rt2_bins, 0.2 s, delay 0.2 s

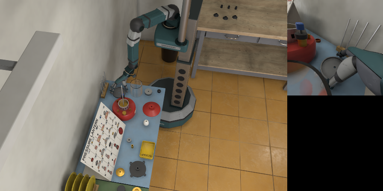R 319 487 17, -18 46 -87, 89 46 6, 96, tips 16 0 125, 22 115 120, 4 124 122. Base. Camera -226 1664 1763, 17 -56 -81, -96 -29 0

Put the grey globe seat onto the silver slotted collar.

0 128 128 128 128 128 128 29 128 128 128 128 128 128 128 122 129 128 128 128
